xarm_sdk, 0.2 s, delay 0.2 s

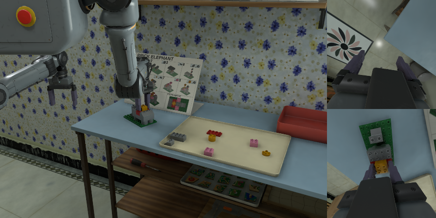R 536 -228 82, 0 0 -100, 68 -73 0, 40. L 446 126 131, 0 0 -100, 0 -100 0, 94. Base. Camera -807 -444 626, 92 8 -38, 8 -100 -1
right.set_servo_cartesian([535.8, -228.1, 82.3, -179.8, 0.1, 43.2])
right.set_gripper_position(366)
left.set_servo_cartesian([446.0, 125.5, 130.8, -180.0, 0.0, 0.0])
left.set_gripper_position(850)
base.move(0.0, 0.0, 0.0)

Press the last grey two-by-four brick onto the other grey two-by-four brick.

right.set_servo_cartesian([535.3, -228.7, 95.7, -179.8, 0.0, 43.2])
right.set_gripper_position(414)
left.set_servo_cartesian([445.9, 125.5, 130.8, -180.0, 0.0, 0.0])
base.move(0.0, -0.1, 0.0)
